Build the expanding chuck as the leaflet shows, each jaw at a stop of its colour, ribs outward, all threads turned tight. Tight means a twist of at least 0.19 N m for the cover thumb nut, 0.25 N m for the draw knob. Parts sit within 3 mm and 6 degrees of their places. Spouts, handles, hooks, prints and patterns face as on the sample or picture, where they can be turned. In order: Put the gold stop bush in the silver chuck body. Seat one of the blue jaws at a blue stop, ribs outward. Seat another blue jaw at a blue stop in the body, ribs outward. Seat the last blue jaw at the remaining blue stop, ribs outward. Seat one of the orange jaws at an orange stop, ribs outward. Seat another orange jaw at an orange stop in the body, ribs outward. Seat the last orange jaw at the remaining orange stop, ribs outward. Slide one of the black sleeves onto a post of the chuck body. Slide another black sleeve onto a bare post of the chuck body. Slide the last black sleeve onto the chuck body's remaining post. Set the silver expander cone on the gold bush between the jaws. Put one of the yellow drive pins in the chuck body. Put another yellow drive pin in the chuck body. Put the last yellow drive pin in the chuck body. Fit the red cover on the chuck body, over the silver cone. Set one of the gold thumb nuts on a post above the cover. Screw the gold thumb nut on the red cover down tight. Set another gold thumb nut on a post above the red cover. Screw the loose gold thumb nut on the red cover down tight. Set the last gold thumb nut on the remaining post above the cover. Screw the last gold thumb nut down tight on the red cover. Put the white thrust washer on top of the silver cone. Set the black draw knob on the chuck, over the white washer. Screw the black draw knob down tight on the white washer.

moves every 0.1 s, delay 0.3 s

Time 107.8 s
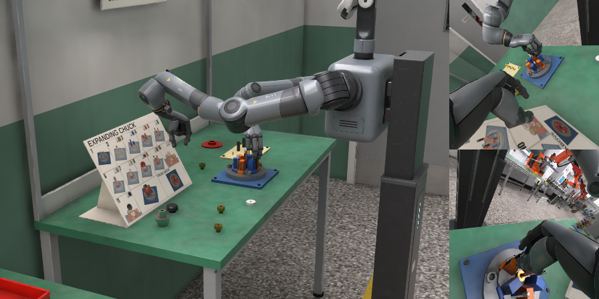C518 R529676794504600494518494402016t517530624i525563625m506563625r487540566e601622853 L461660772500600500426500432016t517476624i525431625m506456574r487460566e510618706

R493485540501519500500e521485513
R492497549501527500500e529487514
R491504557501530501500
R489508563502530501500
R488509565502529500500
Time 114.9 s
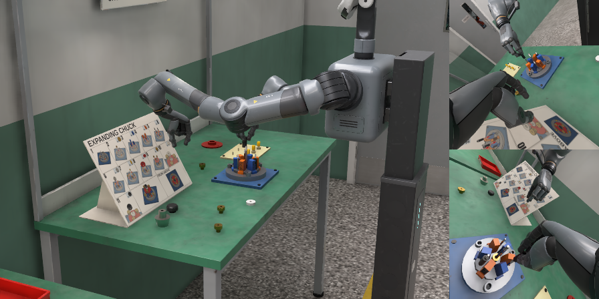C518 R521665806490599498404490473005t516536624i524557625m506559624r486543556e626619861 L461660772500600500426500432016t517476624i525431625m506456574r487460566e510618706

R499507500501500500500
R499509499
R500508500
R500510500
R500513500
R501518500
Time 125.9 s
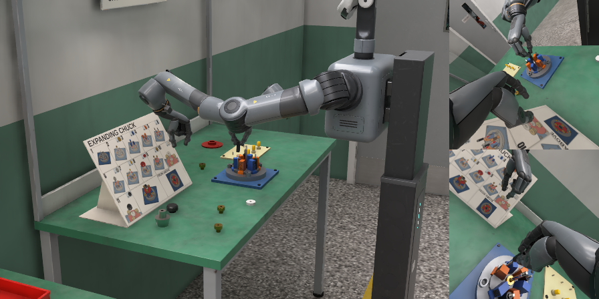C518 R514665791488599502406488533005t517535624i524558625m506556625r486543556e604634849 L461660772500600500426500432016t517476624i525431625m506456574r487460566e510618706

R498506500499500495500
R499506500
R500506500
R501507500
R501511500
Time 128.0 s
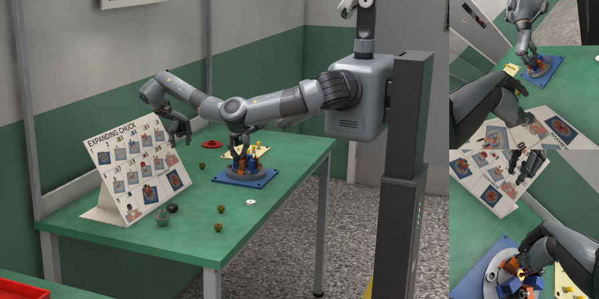C518 R513678791494600501406494533005t517535624i524558625m506556625r486543556e605638846 L461660772500600500426500432040t516490626i527416627m506452598r487460566e510618706

Lm500488499
Rt500510497m500496498
hold
Rt500505499i500497499m500498499 L500498495
Rt501500500i500499500m500499500 L499495486
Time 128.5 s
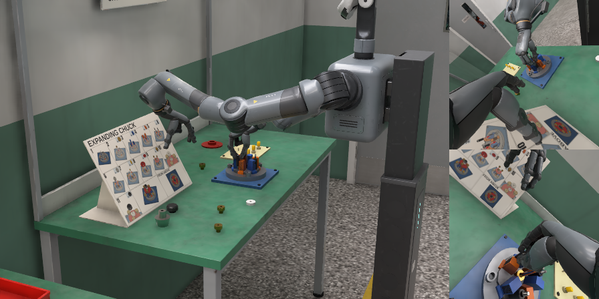C518 R513678791494600501406494533005t517535624i524558625m506556625r486543556e605638846 L461660772500600500426500432096t517513622i529394624m506395624r487460566e510618706

Rt500499500i500501500m500501500 L497497472t500488502i499509501m500506500
Rt500499500i500502500m500502500 L496502456500499500500t500483502i499515501m500511500e500508463
R500494499t500498500i500503500m500502500e498495503 L495507444500498499500t500484501i499514500m500512500e503509455
R500483499t500497500i500503500m500503500 L494511437500498499500t500489500i499511500m500512500
R499476508500499500500t500496500i500504500m500504500 L494513435500498500500t500489500i499512500m500512500
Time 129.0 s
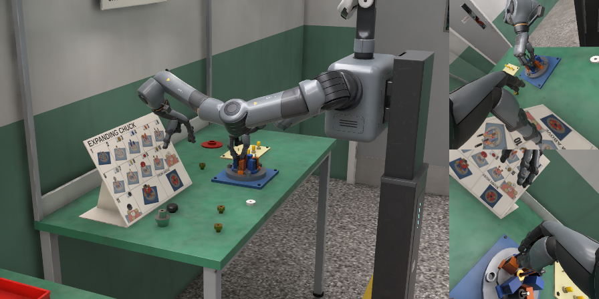C518 R513678791494600501406494533008t517533624i525559625m506557625r486543556e605638846 L460659764500600500426500432092t517507623i528400625m506396625r487460566e510620695

R498474522t500498500i500502500m500504500r500499503 L494514435t500486500i499513500m500512500
R498478530500492500500r500498506 L494514435500499499500t500486500i499512500m500512500
R498486530500479499500r500497507 L494513436500498499500i500505500m500512500
R498492529500471498500r500499506 L494513436499498500500t500498500i500505500m500511500
R498494529499469498500r500500504 L494514436499498500500t500498500m500505500
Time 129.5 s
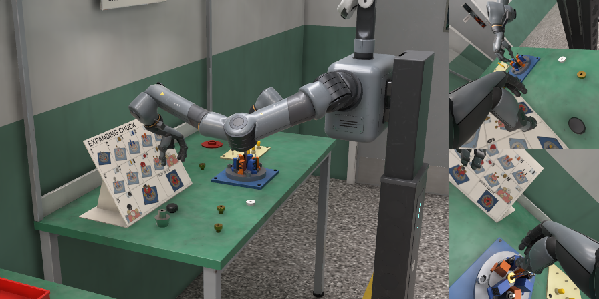C518 R512668797493600500405494531016t517530624i525563625m506562625r487542558e608631852 L457665729500600500429500430050t517485624i526421625m506416625r487460566e515624673

R497494533499469499500r500500503 L494515441t500500499i500502500m500501500
R496494537500469499500 L495515448499499500500t500494499i500503500m500502499r500500499
R496493540500469499500 L496517464499499500500t500499500i500501500m500501500r500500501
R496493542500469499500 L498519484t500496500i500502500m500503500r500500499
R496493542500469499500 L499516497t500502500i500499500m500500501r500500501
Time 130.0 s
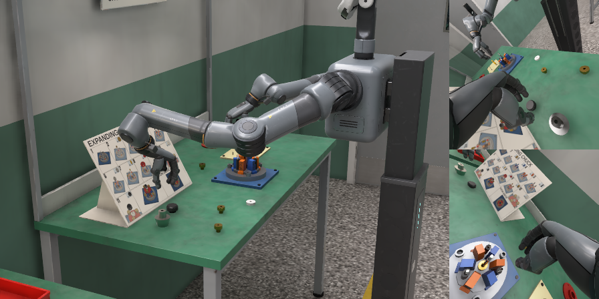C518 R511664814497600498403496478017t517530624i525563625m506563625r487540566e618614861 L453673696501600501431501427035t517479623i526428625m506427625r487460566e519623662

R496493541500468499500 L500508501
R497494538500468500500 Li500499500m500499500
R497494534501468500500
R498495531501468499500
R497495529501468499500
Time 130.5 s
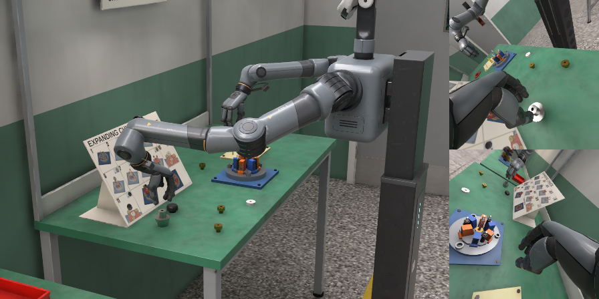C518 R509660836499600498431498428017t517530624i525563625m506563625r487540566e611608861 L453681689501600500432501427033t517477623i526428625m506428625r487460567e519624663

R497497529501472500500
R497497531502478500500
R499501528502486500500
R500506519
R500508511
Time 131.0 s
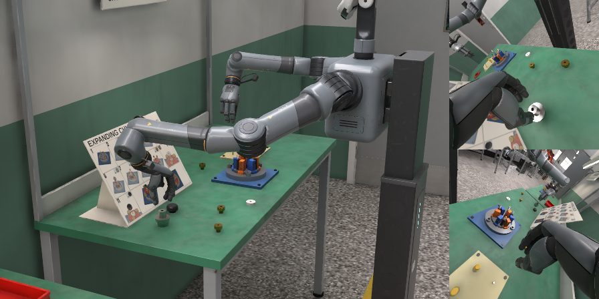C518 R507658853499600498479498402017t517530624i525563625m506563625r487540566e591607852 L453681689501600500432501427034t517478623i526428625m506428625r487460567e519624663

R500504505501500499500
R500501502
R500500500
hold
L500504500
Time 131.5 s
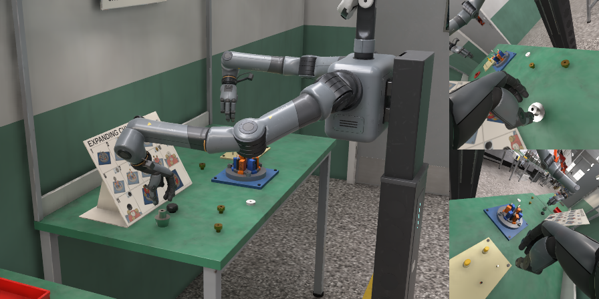C518 R507660860500600499487499401017t517530624i525563625m506563625r487540566e585606848 L453680689501600500432501427034t517478623i526428625m506428625r487460567e519624663

L500513501
L500519502
L500521501
L499518500
L500514500
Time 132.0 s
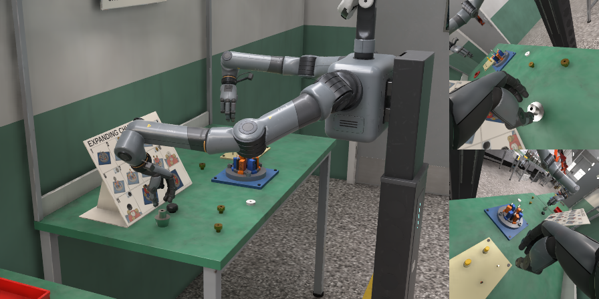C518 R507660860500600500487500401017t517530624i525563625m506563625r487540566e585606849 L453684689501600500432501427034t517478623i526428625m506428625r487460567e518625665

L500508500
hold
L500500500
Lt500498500i500503500m500503500
Lt500496500i500505500m500505500
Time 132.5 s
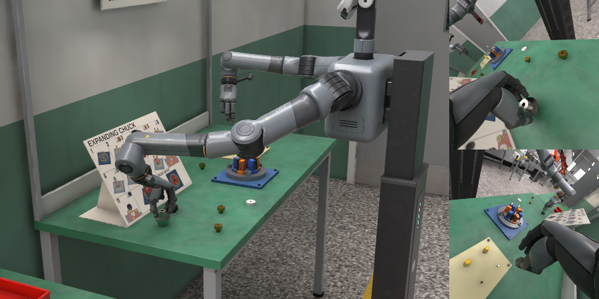C518 R507660860500600500487500401017t517530624i525563625m506563625r487540566e585606849 L453691689501600500432501427034t517478623i526428625m506428625r487460567e518626668

Lm500505500
Lt500496500i500505500m500505500
Li500505500m500505500
Lt500497500i500505500m500505500
Lt500497501i500501500m500501500
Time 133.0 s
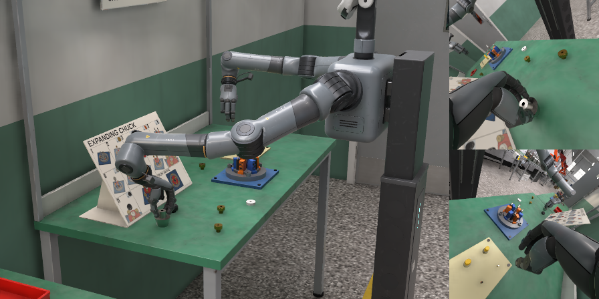C518 R507660860500600500487500401017t517530624i525563625m506563625r487540566e585606849 L453692689501600500432501427024t517474623i525434625m506434625r487460567e518626668

Li500499500
Lt500496499i500504499m500504499r500500499
Lt501487496i499509498m500509497r500500497
Lt502478492i499514496m500513495
Lt503476491m500513494r500500497
L500499500t503475490i499514495m500514494r500500497
